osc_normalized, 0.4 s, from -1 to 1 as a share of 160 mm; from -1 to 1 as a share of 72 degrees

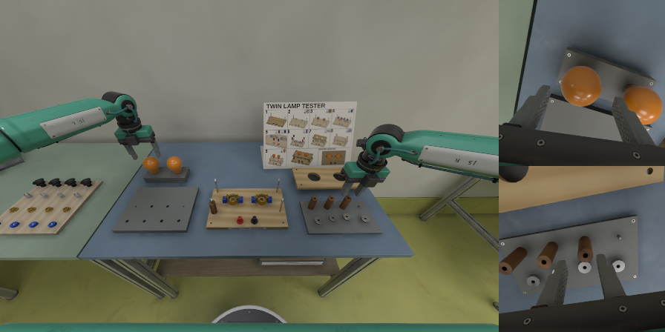R 498 -347 103, 0 0 -100, 1 -100 0, 37. L 668 418 130, 0 0 -100, 17 -99 0, 79. Base. Head 0 42. Camera 138 -1 552, 74 0 -67, 0 -100 0

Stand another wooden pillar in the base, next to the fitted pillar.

[0.000, -0.022, -0.021, 0.000, 0.000, 0.000, 0.33, 0.000, 0.000, 0.000, 0.000, 0.000, 0.000, -0.43, 0.000, 0.000, 0.000, 0.000, 0.000]
